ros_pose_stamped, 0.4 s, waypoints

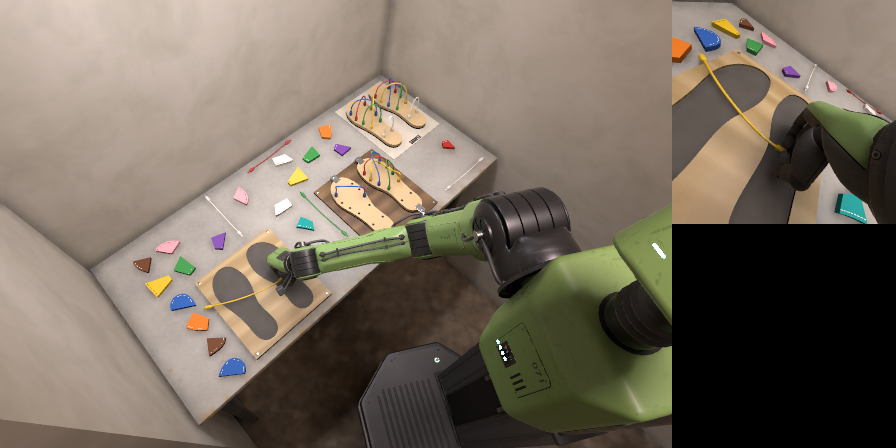R 429 -409 9, 0 12 -99, 52 -85 -10, 0, tips 17 35 106, 19 55 107, 7 45 64, -10 42 58. Base. Camera 393 54 1105, -12 -48 -87, -97 22 1
pose: {position: {x: 0.4288, y: -0.4094, z: 0.0090}, orientation: {x: -0.962, y: -0.268, z: -0.013, w: 0.056}}
gripper: {position: 0.0005}
thumb: {thumb_x: 0.0175, thumb_y: 0.0345, thumb_z: 0.1061}
index: {index_x: 0.0187, index_y: 0.0554, index_z: 0.1072}
middle: {middle_x: 0.0067, middle_y: 0.0446, middle_z: 0.0643}
ring: {ring_x: -0.0100, ring_y: 0.0422, ring_z: 0.0575}
base: {forward: 0.0000, left: 0.0000, turn_left: 0.000}

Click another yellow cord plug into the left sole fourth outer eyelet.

pose: {position: {x: 0.4392, y: -0.4053, z: 0.0090}, orientation: {x: -0.961, y: -0.268, z: -0.013, w: 0.061}}
gripper: {position: 0.0000}
thumb: {thumb_x: 0.0182, thumb_y: 0.0386, thumb_z: 0.1043}
index: {index_x: 0.0197, index_y: 0.0516, index_z: 0.1056}
ring: {ring_x: -0.0100, ring_y: 0.0422, ring_z: 0.0574}
